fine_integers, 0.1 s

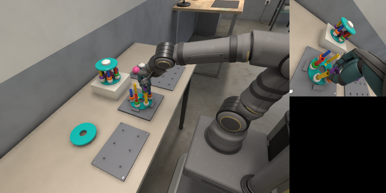R 407 15 123, 0 -1 -100, 89 -47 0, 18, tips 13 24 104, 17 54 106, 3 55 105. Base. Camera 163 454 545, 36 -63 -68, -90 -44 -7
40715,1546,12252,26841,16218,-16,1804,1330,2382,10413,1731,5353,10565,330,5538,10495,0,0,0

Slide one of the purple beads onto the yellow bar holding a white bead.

40757,2277,11599,26854,16270,34,335,1392,3065,10237,1705,4877,10444,342,5317,10414,11,0,-1
